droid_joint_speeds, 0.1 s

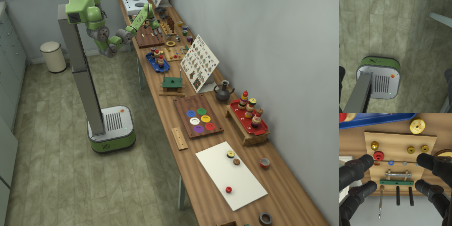R joints -37 17 69 32 36 -130 -13, 561 105 1073, 32 2 -95, -5 100 0, 49, tips 18 -33 147, 18 33 146, -18 33 147, -18 -33 146. L joints 89 30 69 1 137 124 -126, 93 744 1013, 0 1 -100, 100 10 0, 126, tips 18 74 147, 18 -74 147, -18 -74 147, -18 74 147. Torso joints 744. Base. Camera 115 -1845 2141, 19 68 -71, 96 -27 0

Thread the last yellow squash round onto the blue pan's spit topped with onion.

[0.04, -0.10, 0.09, 0.05, 0.05, -0.03, -0.01, 0.61, 0.000, 0.000, 0.000, 0.000, 0.000, 0.000, 0.000, 0.000, 0.000, 0.000, 0.000, 0.000, 0.01, -0.15, 0.22, -0.01, -0.03, 0.06, -0.04, 0.00, 0.000, 0.000, 0.000, 0.000, 0.000, 0.000, 0.000, 0.000, 0.000, 0.000, 0.000, 0.000, 0.000, 0.073, 0.159, 0.04]
